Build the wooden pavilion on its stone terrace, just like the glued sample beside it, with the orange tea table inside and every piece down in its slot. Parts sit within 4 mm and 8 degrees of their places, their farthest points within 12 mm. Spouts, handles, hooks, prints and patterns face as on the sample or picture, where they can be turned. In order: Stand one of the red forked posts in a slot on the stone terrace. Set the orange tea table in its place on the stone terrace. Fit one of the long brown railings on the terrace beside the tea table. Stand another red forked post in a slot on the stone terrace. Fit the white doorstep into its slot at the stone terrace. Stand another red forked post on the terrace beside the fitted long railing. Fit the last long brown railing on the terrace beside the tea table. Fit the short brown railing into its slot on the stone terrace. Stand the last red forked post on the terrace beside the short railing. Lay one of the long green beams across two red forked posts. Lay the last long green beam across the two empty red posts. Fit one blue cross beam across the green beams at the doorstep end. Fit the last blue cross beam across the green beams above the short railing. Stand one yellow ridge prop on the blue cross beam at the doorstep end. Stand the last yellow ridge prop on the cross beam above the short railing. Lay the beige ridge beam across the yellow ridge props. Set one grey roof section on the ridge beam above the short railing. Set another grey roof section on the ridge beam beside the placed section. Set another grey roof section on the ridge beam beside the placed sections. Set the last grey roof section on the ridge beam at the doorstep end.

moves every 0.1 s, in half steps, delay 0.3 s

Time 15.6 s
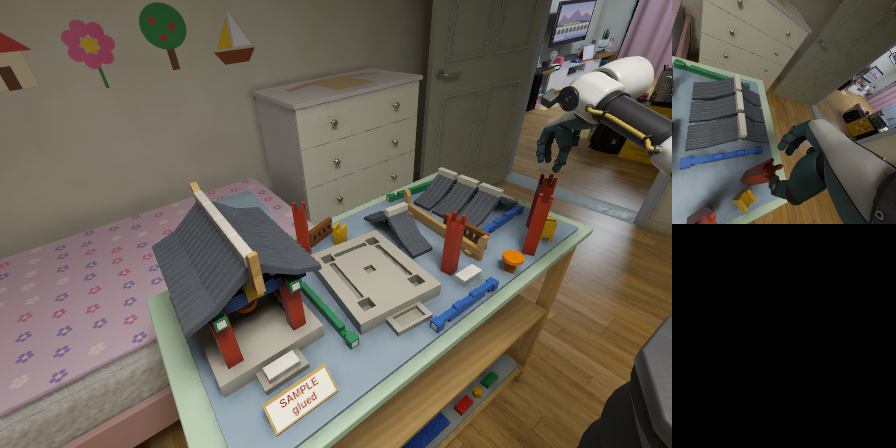C533 R623585433500600500509500600041t515519624i524575625m506575625r490540567l479539560e625550329

hold
hold
R500508500
R500524502500502498500
R500540502
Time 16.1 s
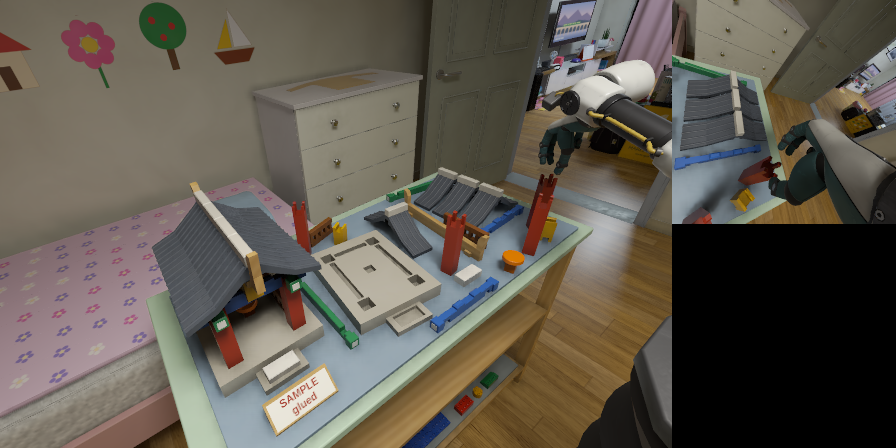C533 R625586433500600500510500599041t515519624i524575625m506575625r490540567l479539560e625550329

R500548500
R501550498
R500544498
R500530498
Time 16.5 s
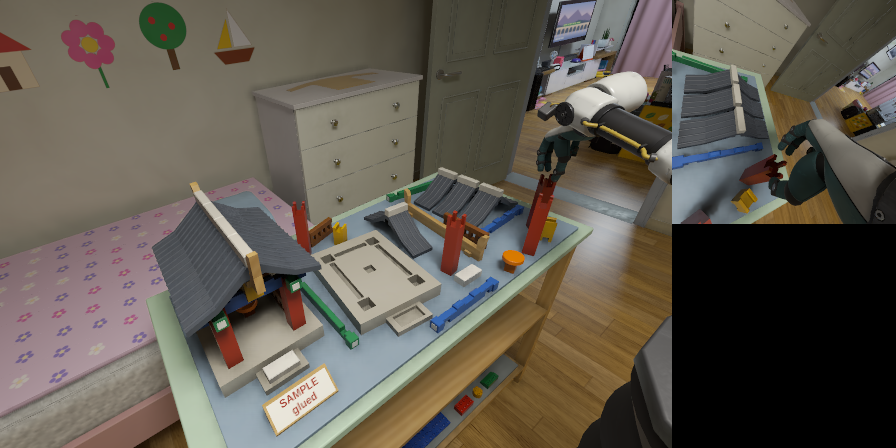C533 R625593434501600500511500599041t515519624i524575625m506575625r490540567l479539560e624550329

R500518498
R499506496
hold
hold
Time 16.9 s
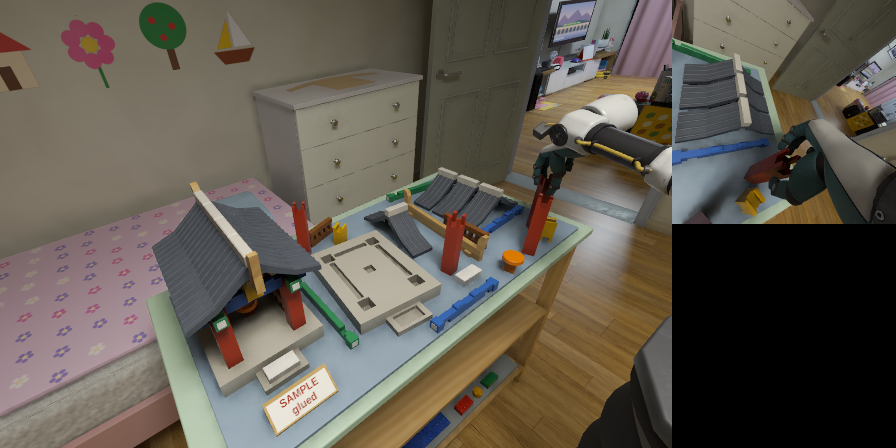C533 R625601434501600500511500599041t515519624i524575625m506575625r490540567l479539560e623550329

Rt500504500i500496500m500496500
hold
Rt500504500i500495500m500496500
Rt500503500i500496500m500496500
Rt500503500i500496500m500496500
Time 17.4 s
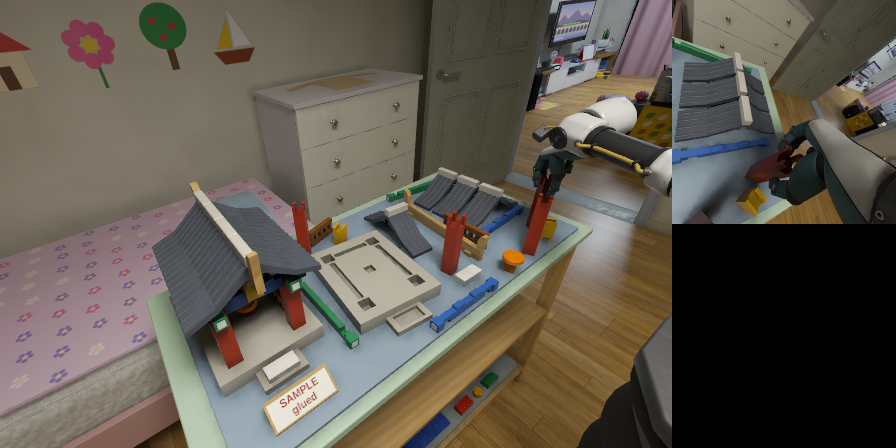C533 R625602433501600500511500599038t515520624i524573625m506573625r490540567l479539560e623550329

Rt500503500i500496500m500496500
Rt500503500i500496500m500496500
Rt500503500i500496500m500496500
Rt500499500i500495500m500496500
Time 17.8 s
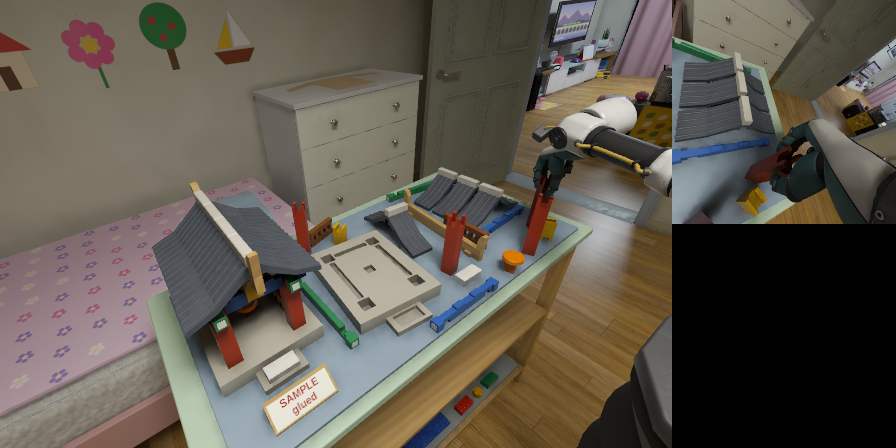C533 R625602433501600500511500599029t515524624i524568625m506568625r490540567l479539560e623550329

Rt500503500i500499500m500499500r500500499l500500499
Rt501512497i499496498m500497498r500500497l500500498
Rt502521494i499493497m500494497l501500497
Rt502521493i499491497m500492496r500500497
R500492498t501520494i499489497m500490496r500500497l501501497
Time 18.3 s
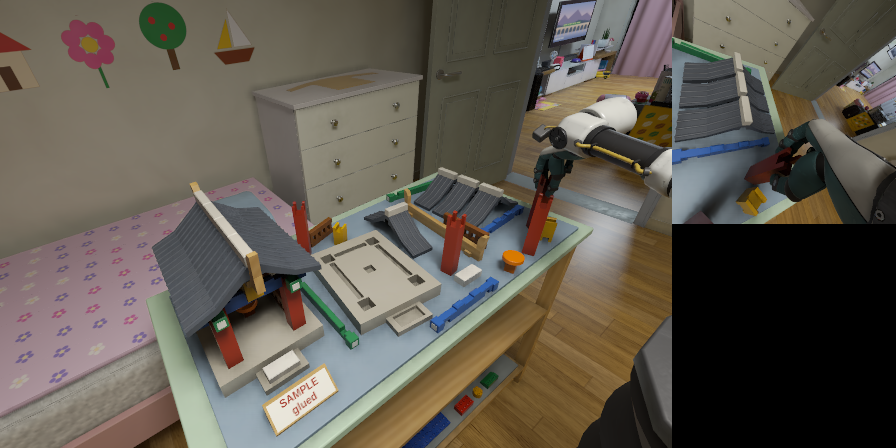C533 R625602434501600500511500599025t515524624i524565626m506565625r490540566l478539560e623550329

R500486498r500500497
R500476498r500500497l500500498
R498470499t502519494r500500497l500500498
R497466497
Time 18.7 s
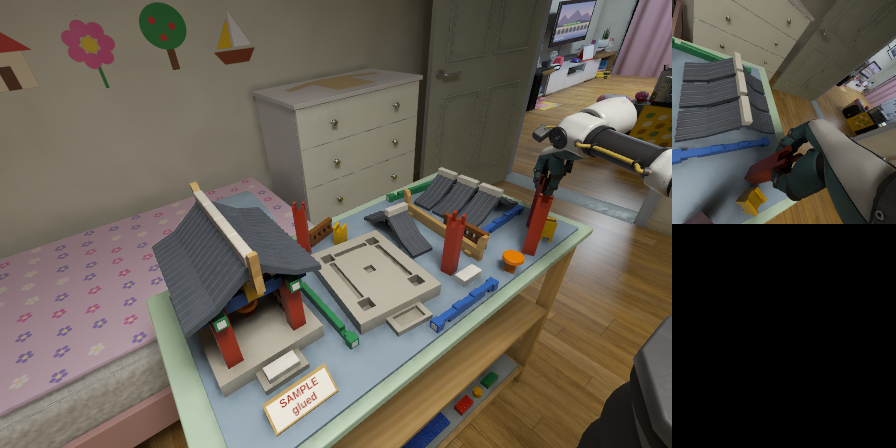C533 R625602434501600500511500599022t515528624i524565625m506565625r490540562l479540556e623550329

R499468496r500501497l500501498
R500478498
R500488498
Rr500501498l500501498
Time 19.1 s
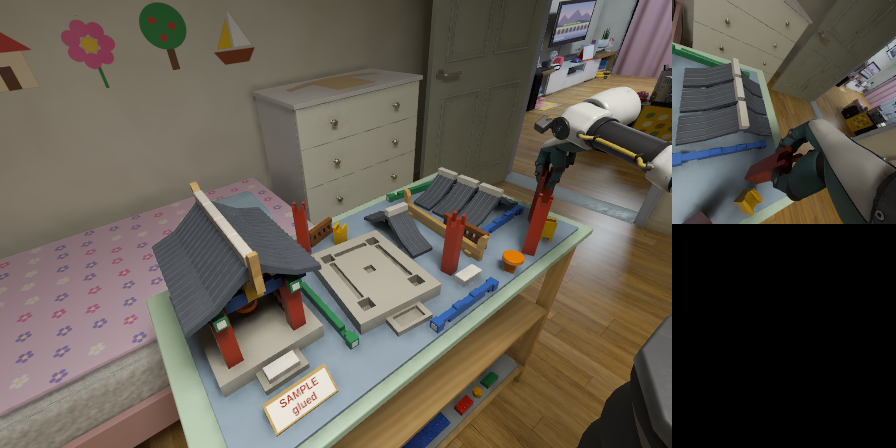C533 R625597434501600500511500599022t515527624i524565625m507565625r490540559l479540554e624550329

hold
hold
R484484502r500502499
R467470506502500500500
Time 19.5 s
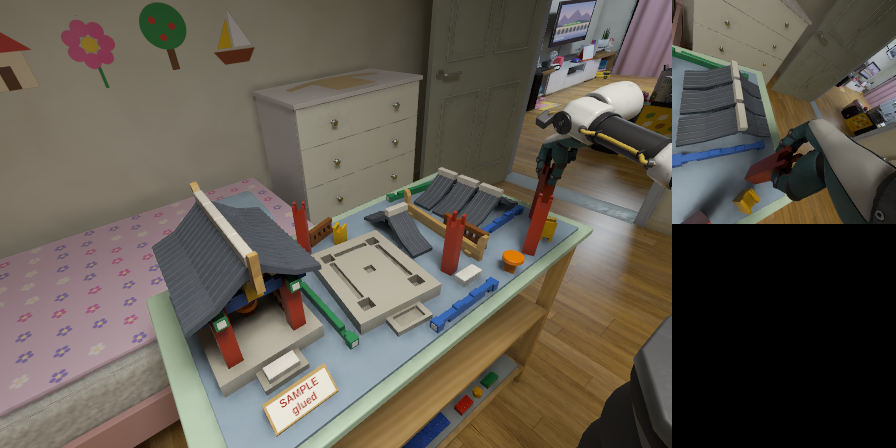C533 R625595434501600500511500599022t515527624i524565625m507565625r490541557l478541552e624550329

R446454505
R432450499
R424446494
R425448490500502500500
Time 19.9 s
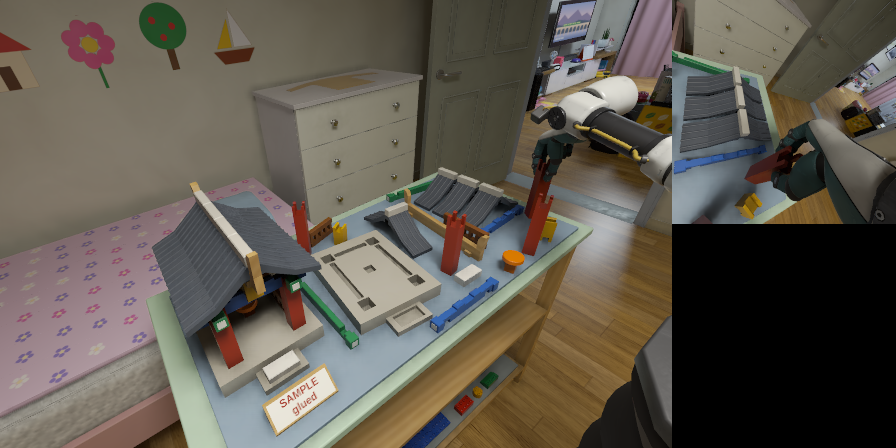C533 R621592435501600501511499599022t515527624i524565625m507565625r490543556l478542551e622549330

R435456488
R444462489
R457474492
R469480493
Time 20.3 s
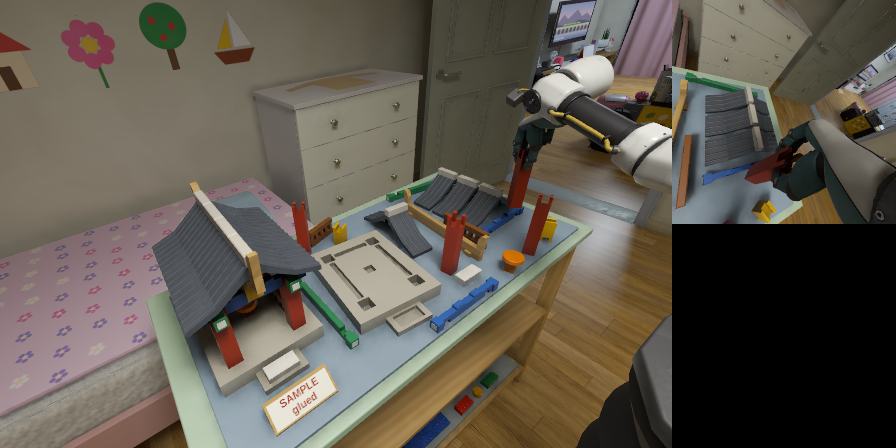C533 R606582434501600501512499599022t515527624i524565625m507565625r490543556l478542551e613548331

R484488496t503520494
hold
hold
hold
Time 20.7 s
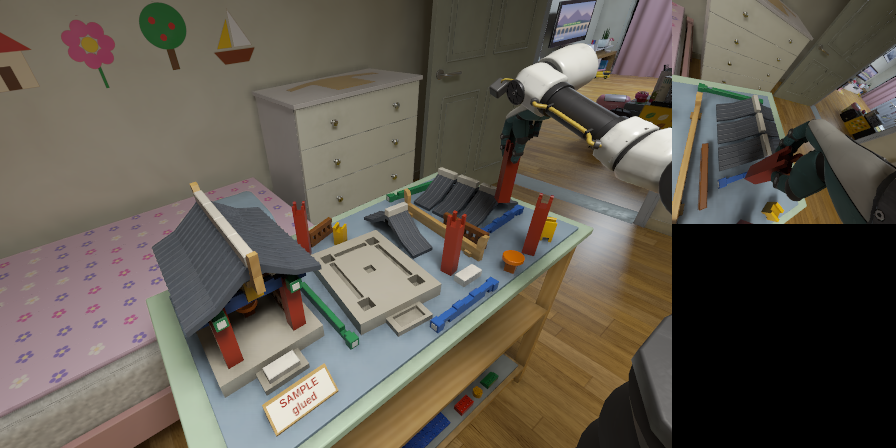C533 R599578433501600500512499599022t515527624i524565625m507565625r490543556l478542551e606546331

B500499503
B499498512
B498495525
R499496496 B498493539
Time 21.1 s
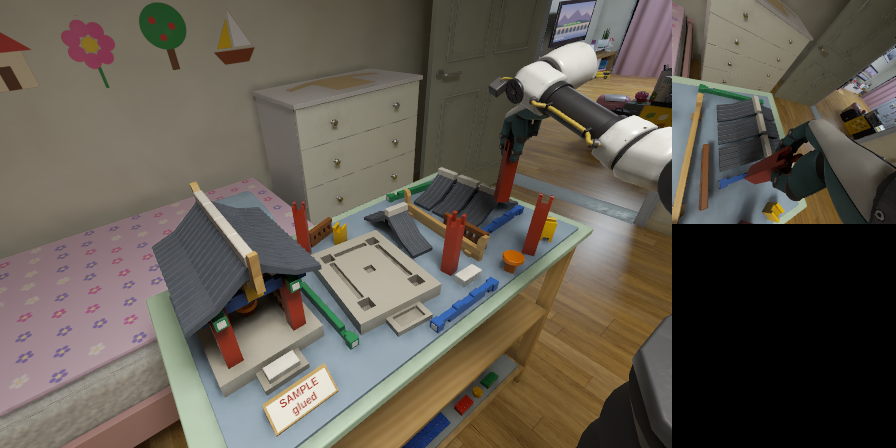C533 R598578433501600500512499599022t516527624i524565625m507565625r490543556l478542551e606546331

B497490552
B497489562
B496487570
B496486575
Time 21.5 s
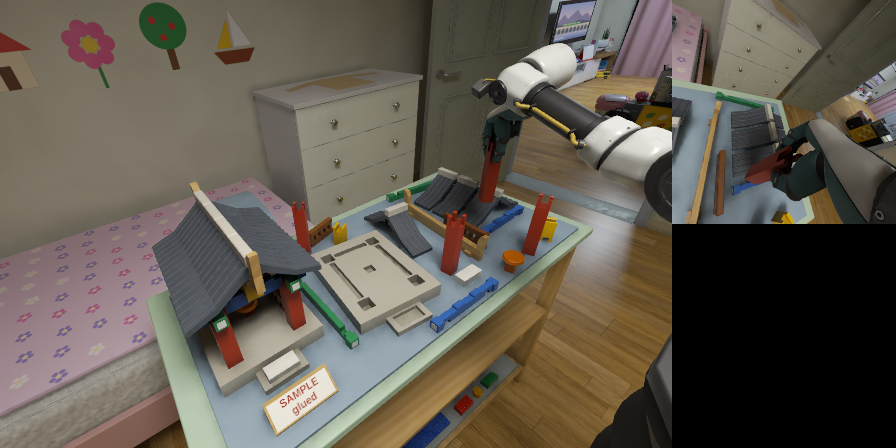C533 R586578434501600501504499600022t516527624i524565625m507565625r490543556l478542551e603546332

B496485578
B496485579
B496486577
B496487572
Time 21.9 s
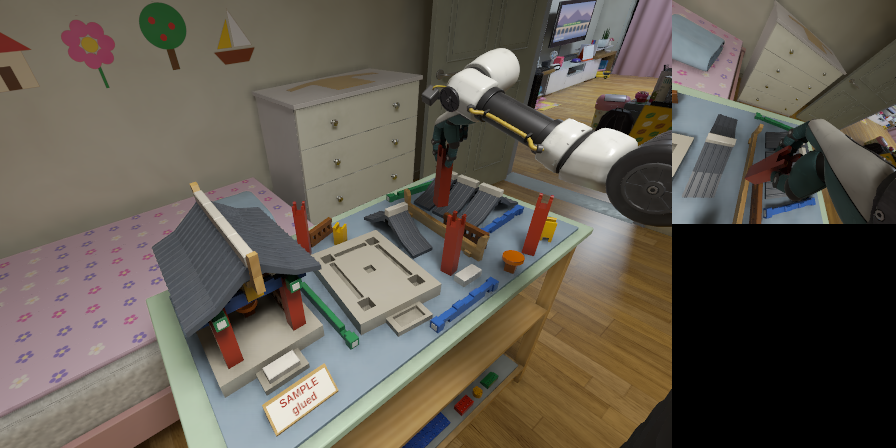C533 R556578432501600501483500599022t516527624i524565625m507565625r490543556l478542551e593546336

B496488564
B497489555
B498492544
B498494532
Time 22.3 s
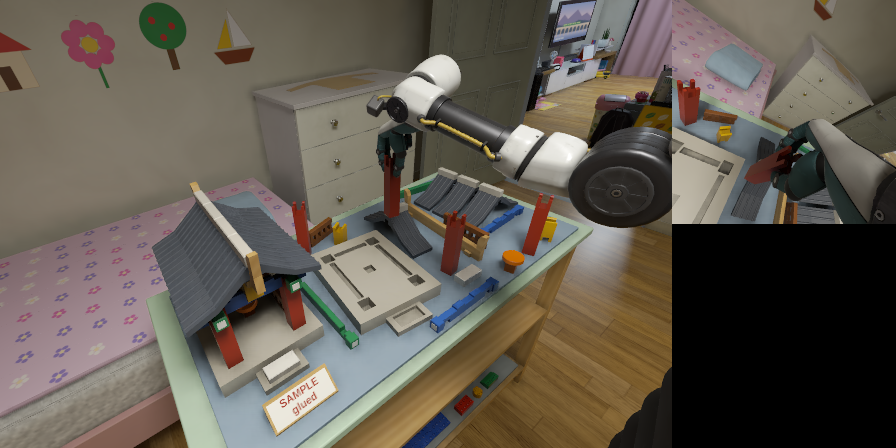C533 R524578423501600501462500593022t516527624i524565625m507565625r490543556l478542551e582546337

B499497518
hold
hold
hold
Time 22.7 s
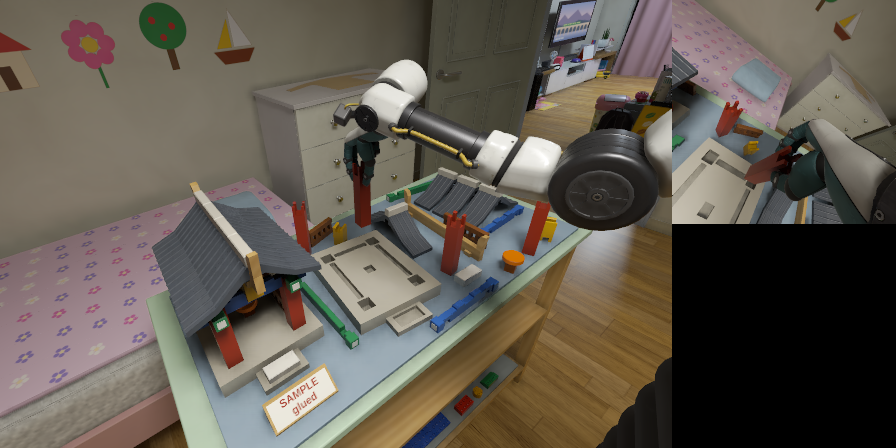C533 R508578415501600501452500588022t516527624i524565625m507565625r490543556l478542551e574546337

hold
R512516505500502500500
R522538513500504500500
R532556519500506500500
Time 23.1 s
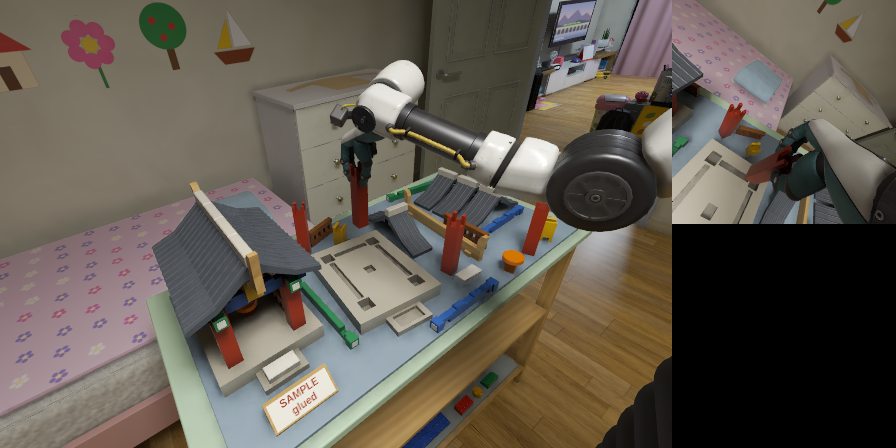C533 R508578415500600501451499587022t516527624i524565625m507565625r490543556l478542551e574546337

R532556519500506502500
R526546514
R519530510502504500500
R509514504
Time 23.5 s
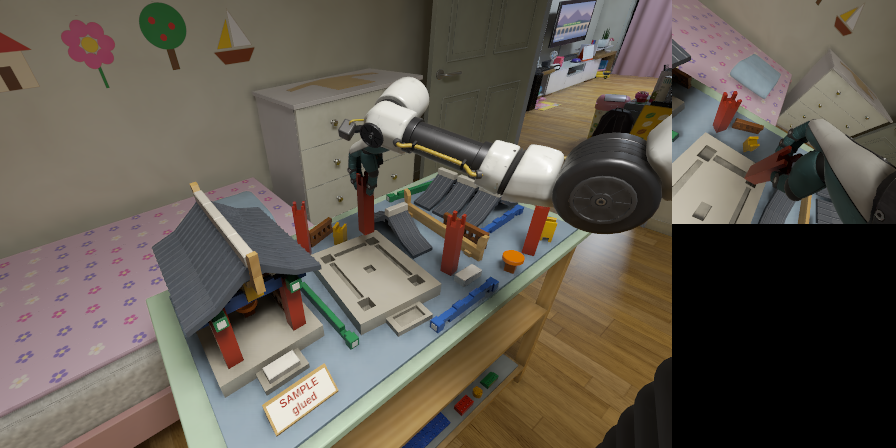C533 R512586418500600501454500589022t516527624i524565625m507565625r490543556l478542551e577548338

R504502499
hold
hold
hold
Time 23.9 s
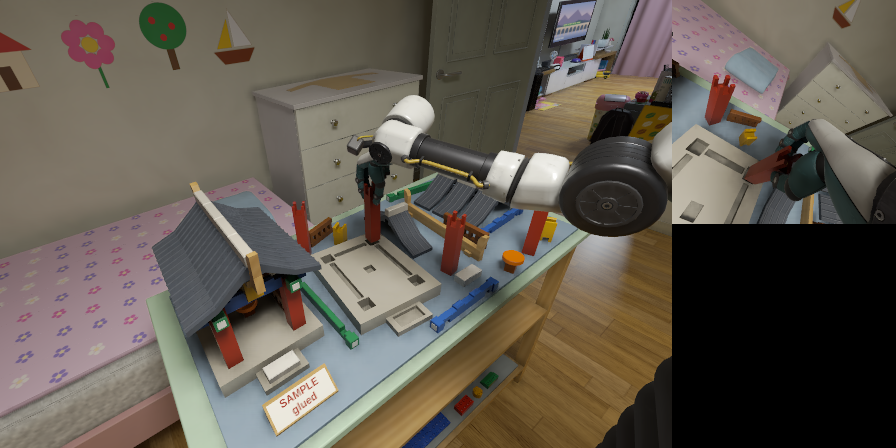C533 R515593420500600501456499590022t516527624i524565625m507565625r490543556l478542551e580550338

hold
R499498496500496500500
R497500497499494502500
R497502497
R500504498
R501506498
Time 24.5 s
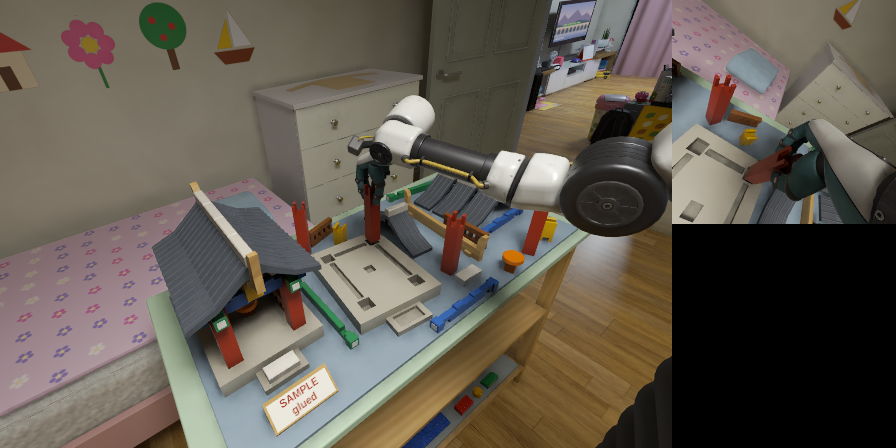C533 R515593420500600501455499589022t516527624i524565625m507565625r490543556l478542551e580550338

R501506498
R501508496
R501508496
R501510496
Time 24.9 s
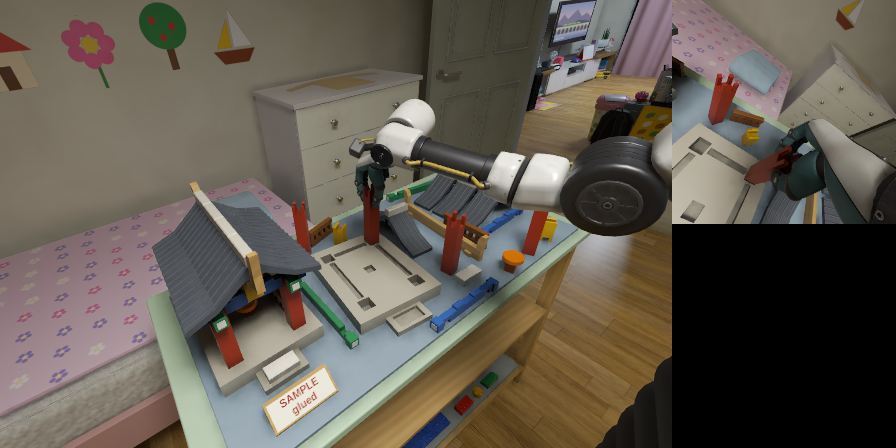C533 R515595420499600500454499589022t516527624i524565625m507565625r490543556l478542551e580550339

R501510498
R501512498
R501514498
R501514496
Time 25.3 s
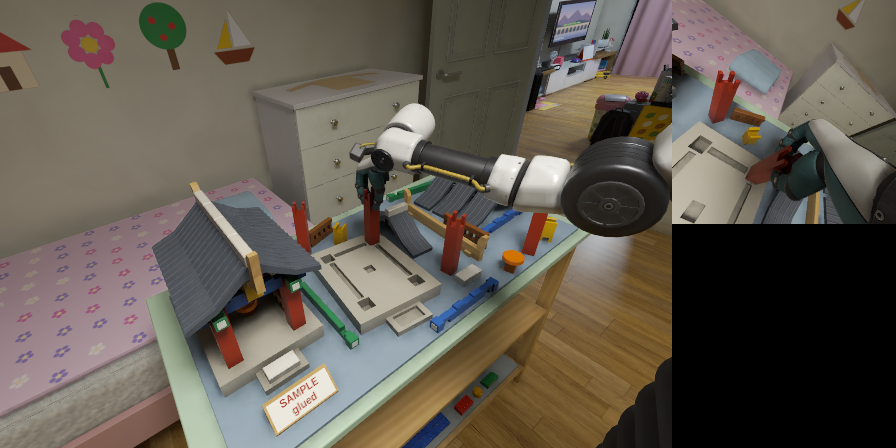C533 R515596420499600501454499589022t516527624i524565625m507565624r490543556l478542551e580550338

R501512496
R501512496
R501514498m499491497
R501512496
